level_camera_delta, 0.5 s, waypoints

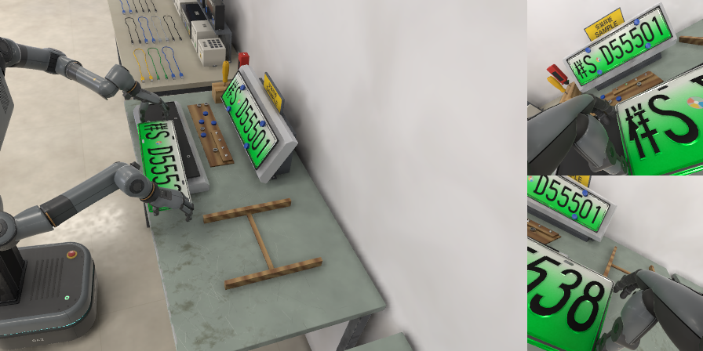R -198 1090 950, -3 99 15, 98 1 18, 81, tips 17 -2 124, 28 96 125, 6 95 125, -17 95 121. L -342 1092 1430, 6 99 -15, -90 -1 -44, 74, tips 11 -4 124, 28 -95 125, 6 -93 125, -17 -95 121. Base. Camera 1209, 6 69 72, 100 -9 0

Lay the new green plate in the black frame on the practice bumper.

R509500604501497500501t508499499i500500501m500500500r500500500 L503499589499499500498t506499501i500502500m500500500r500500500 B500500500
